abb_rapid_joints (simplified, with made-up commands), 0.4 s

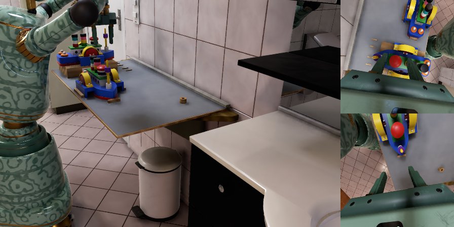R joints 148 50 -97 121 -96 121 -69, 403 -202 1050, 0 0 -100, 99 15 0, 60. L joints 129 74 -83 101 -96 121 -86, 471 331 1058, 7 -47 -88, -99 -15 0, 53. Torso joints 180. Base. Camera 100 -1590 1331, 38 83 -40, 91 -40 2
T_ROB_R: MoveAbsJ [148.0,50.0,-97.4,120.6,-95.9,121.0,-68.9], v10, fine, tool0;
T_ROB_R: g_MoveTo 59.7;
T_ROB_L: MoveAbsJ [129.0,74.2,-82.8,101.1,-96.3,120.6,-85.6], v10, fine, tool0;
T_ROB_L: g_MoveTo 53.1;
Set_torso [180.4];
Set_base [0.0,0.0,0.0];

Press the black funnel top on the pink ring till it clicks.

Stop;
